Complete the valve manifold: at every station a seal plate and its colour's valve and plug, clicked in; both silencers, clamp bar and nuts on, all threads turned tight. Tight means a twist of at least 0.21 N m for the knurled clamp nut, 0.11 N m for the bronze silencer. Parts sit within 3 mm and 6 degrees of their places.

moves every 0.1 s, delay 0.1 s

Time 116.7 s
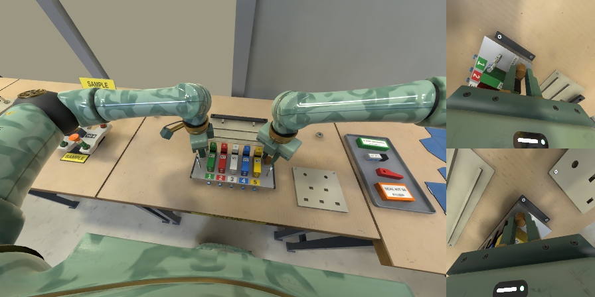C554 R539611316501600500557499418021e602531288 L481611325499600499499501600021e411553311

R500500498500527501500 L501500499500527499500
R499500498500524500500 L501500499500523499500
R498500498499522500500e489475503 L501500499500523500500e501515496
R499500498500516501500e483463504 L501500499500517500500e503525493
R499500499500508500500 L501500499500508499500
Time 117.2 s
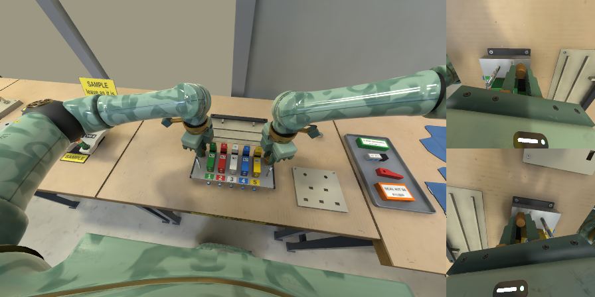C554 R539611316500600500518500402021e598522289 L481611325499600500541501591021e412560309

hold
hold
R499500499500499500510 L501500499500499499510
R499500499500499500508 L501500499500499499509
hold
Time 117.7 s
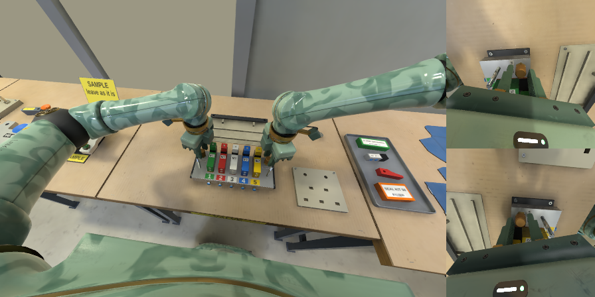C554 R539611316501600499516499401029e597520290 L481611325499600500542501591030e412561309

L499499500500500500500
R500497499500497500500 L499498500500494500500
R501491499500484500500 L499491500500473500500
R502484500500471500500 L499485499500451500500
R503482499500465500500 L497482499500441500500
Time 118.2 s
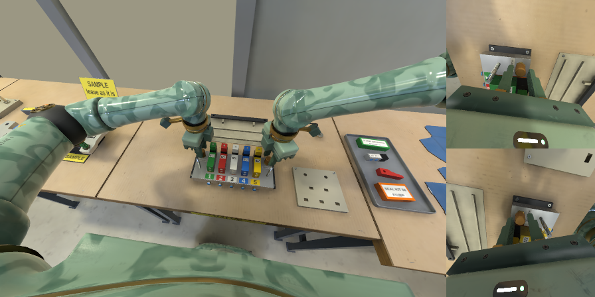C554 R539607316501600499538499407029e598520289 L481608325500600500506500600030e411557310

R503484498500462500500 L496484500500440500500
R502490499500454500500 L497490500500440500500
R501497500500445500500 L499496500500440500500
R500500500500441500500 L500499499500440500500
R500500499500440500500 L500500499500441500500
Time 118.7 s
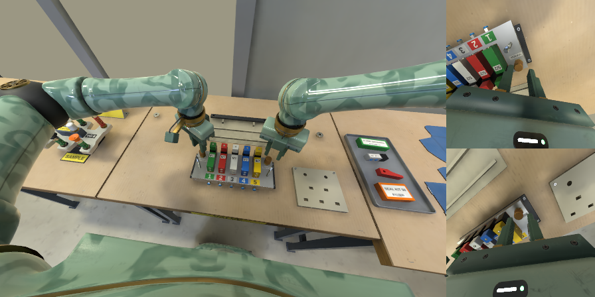C554 R540603316500600500596500471029e603524287 L480604326500600500414500550030e409546312

R500500499500439499500 L500500499500440500500
R500500500500440499500 L500499500500441500500
R500500500500440500500 L500499500500441500500
R500500499500441500500 L500499500500441500500
R500500499500441500500 L500500499500441500500
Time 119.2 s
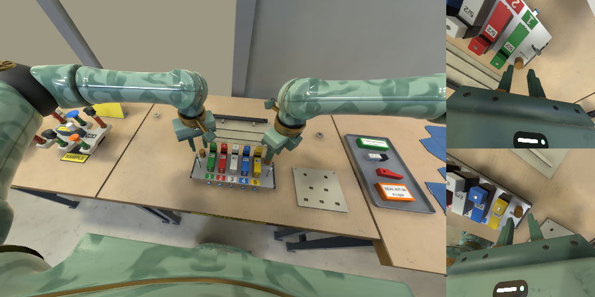C554 R540603316500600499568501573029e605532286 L480604326499600500416500446030e410538313

R499500500500440500500 L500500499500440500500
R500500500501440500500 L500499500500441500500
R500499499501439500500 L500499500500440500500
R500499499500440500500 L500499499500440500500
R499500500500441499500 L500499499500441500500
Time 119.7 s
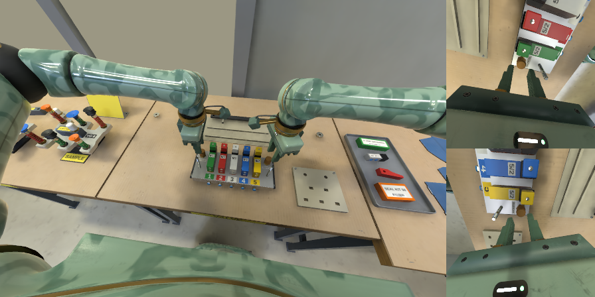C554 R540603316500600499464501593029e606540286 L480604326499600500511500401030e411531313

R499500500501441499500 L500500500500441499500
R500500499501440500500 L500500500500441499500
R500500499500440500500 L500499499500441500500
R500500500500440500500e499518498 L500499499499440500500
R500499500500440500500 L500499499499440500500
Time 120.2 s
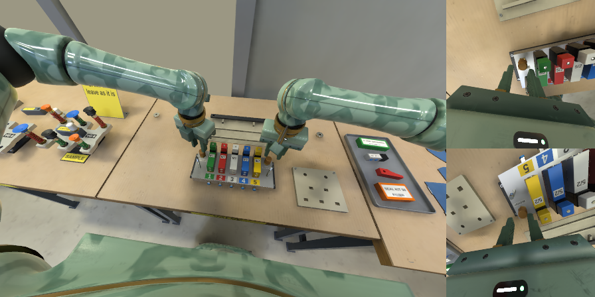C554 R540603316500600500400500510029e606548285 L480604326500600500594500465030e414523313

R500500499500440500500 L500500500500441500500
R498501499500439500500 L501501500500441500500
R498504500501440500500 L502503499500443500500
R498510500501441500500 L502509499500450500500e508495501
R498515500500440500500 L502514499500456500500
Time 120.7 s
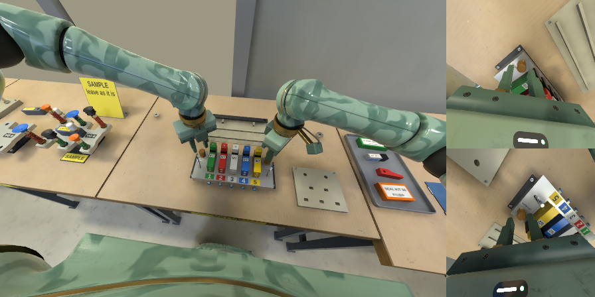C554 R539605316500600500447499415029e604557283 L481606326500600499578501563030e418517313

R498515500500440499500e493528494 L501515499500459500500
R499513500500445500500 L501513499500464500500
R500507499500466500500 L500507500501478500500
hold
hold
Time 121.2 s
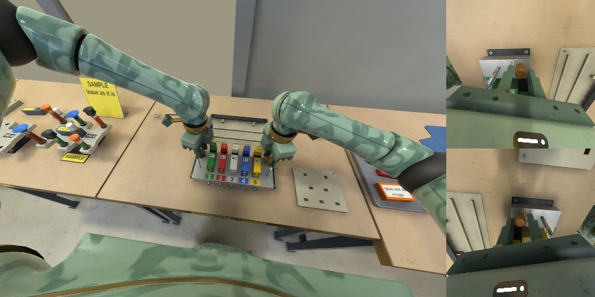C554 R539611316500600499519499402029e602566281 L481611326500600500538500593030e422517314

R500500500
R500500500
hold
R500499499500500500471 L500499499500500500471
hold
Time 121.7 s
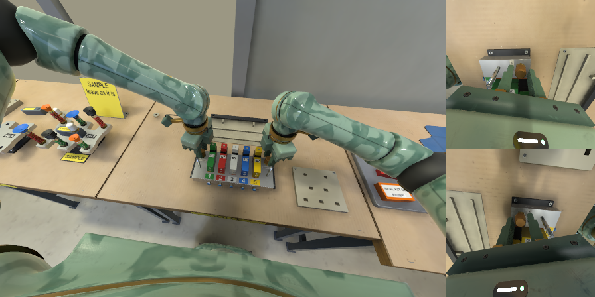C554 R539611316500600499518499402029e602566281 L481611325500600500538500592028e422517314

L500500500
hold
hold
R499500499
hold
R499500499500514500500 L500500499499515500500
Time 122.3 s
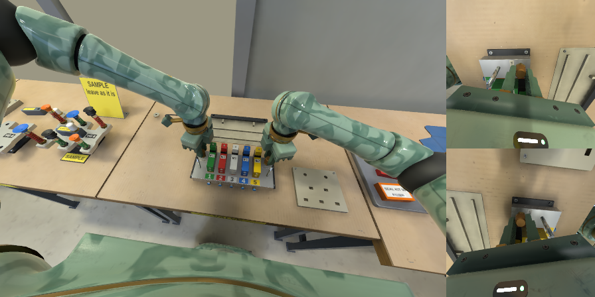C554 R539611316500600499518500402021e602566281 L481611326500600500538500592021e422517314

R499500499500537500500 L501500499499538500500
R499500499500552500500 L502500499500553500500
R499500499501557500500 L502500499500558499500
R499500499501558501500 L501500499499558499500
R499500500500557501500 L501500499499558500500
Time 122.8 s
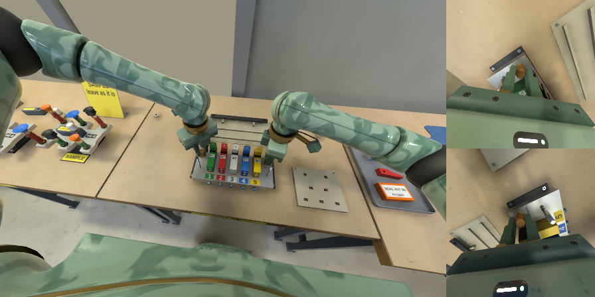C554 R539611316500600500445500416021e604560283 L481611326500600500592500538021e418523314

R499500500500557500500e501491503 L501500499500558500500
R499500500500557500500 L501500499500558499500
R500500500500557500500 L501500499499557500500
R500500501500558500500 L500500499500558500500
R500500501500557500500 L500500499500558499500
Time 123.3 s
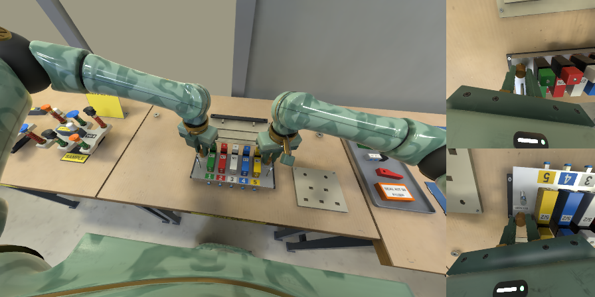C554 R538611316500600499400500506021e604554284 L481611326499600499578500438021e415530314

R501500501500557500500 L500500499500558500500
R501500500500557500500 L500500499500557500500
R501500500501557500500 L500500499500558500500
R502500500500556500500 L500500499500557500500
R502500500500557500500 L500500499500557500500
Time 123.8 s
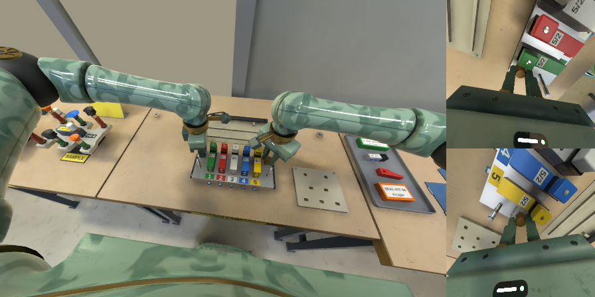C554 R538611316500600500456500590021e604548286 L481611325500600500483500401021e413537314

R502500500500557500500 L500500500500557500500
R502500499500556500500 L500500500500557500500
R502500499500557500500 L500500500500558500500
R502500499499557500500 L500500500500558500500
R502500498499556500500e498491502 L500500500500557500500
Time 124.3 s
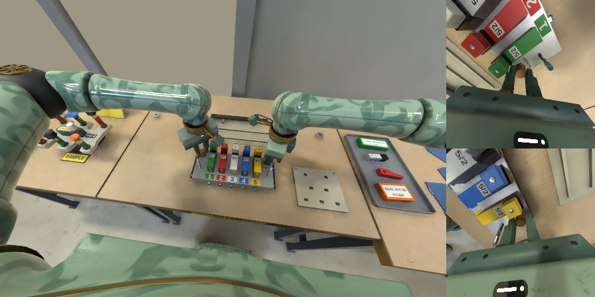C554 R538611316499600500556500583021e604542287 L481611325500600499406499466021e412544313

R502500498499557500500 L500500500500558500500
R502500498499557500500 L500500500500558500500
R501500498499557500500 L500500500500558499500
R501500498499557500500 L501500500500557499500
R501500497499557500500 L501500500500557500500
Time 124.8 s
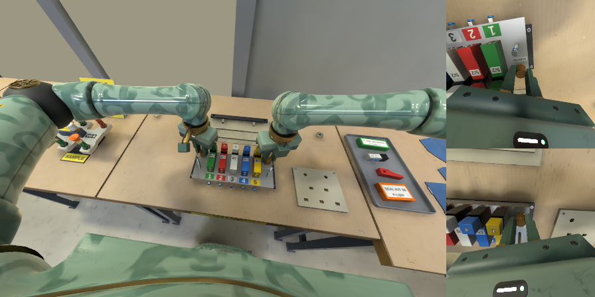C554 R539611316500600500600500493021e603536288 L481611325499600499425500566021e411550312

R501500497499557501500 L501500500500557499500
R501500497500557501500 L501500500500558499500
R500500498500548500500 L501500500500549499500
R500500498500534500500 L501500500500535499500
R500500498500525501500 L501500499500526499500
